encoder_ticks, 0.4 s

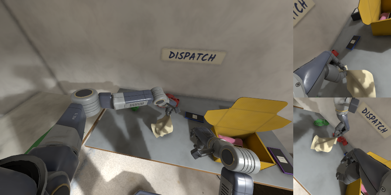R joints 7 -2 -2 133 14 -86 -14, 403 -177 163, 15 4 -99, 96 24 16, 21, tips 15 22 124, 15 72 125, 6 43 74, -10 40 66, -21 39 60. L joints 14 81 -95 74 64 -50 31, 573 -53 148, 0 0 -100, -79 61 0, 0, tips 15 -34 124, 19 -48 125, 6 -45 62, -10 -43 56, -22 -42 51. Torso joints 617. Base. Head 10 42. Camera 116 14 685, 73 13 -67, 17 -98 0
2127,2028,2028,3558,2203,1065,1884,21,15,22,124,15,72,125,6,43,74,-10,40,66,-21,39,60,2203,2967,971,2888,2779,1482,2401,0,15,-34,124,19,-48,125,6,-45,62,-10,-43,56,-22,-42,51,617,0,0,2048,2162,2527

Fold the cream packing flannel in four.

2081,1937,1980,3569,2162,1141,1898,21,15,22,124,15,72,126,6,44,73,-10,40,65,-21,39,59,2168,2971,989,2845,2816,1484,2334,0,16,-46,121,19,-38,121,6,-45,62,-11,-43,56,-21,-42,51,617,0,0,2048,2162,2527
